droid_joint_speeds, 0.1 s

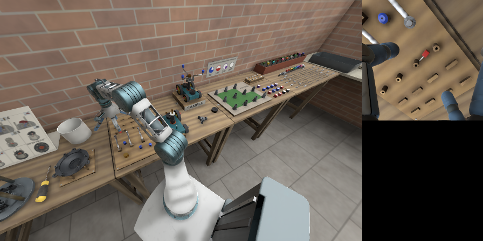R joints 40 -41 37 73 0 70 25, 656 -93 957, 0 0 -100, 92 -40 0, 100, tips 0 -59 157, 124 0 138, 0 60 157, -124 0 138. Torso joints 587. Base. Head -54 46. Camera -13 98 1560, 40 -56 -72, -81 -59 0

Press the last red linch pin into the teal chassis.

[-0.02, -0.01, 0.10, 0.05, 0.00, -0.15, 0.02, 0.38, 0.000, 0.000, 0.000, 0.000, 0.000, 0.000, 0.000, 0.000, 0.000, 0.000, 0.000, 0.000, 0.000, 0.000, 0.000, 0.00, 0.00, 0.00]
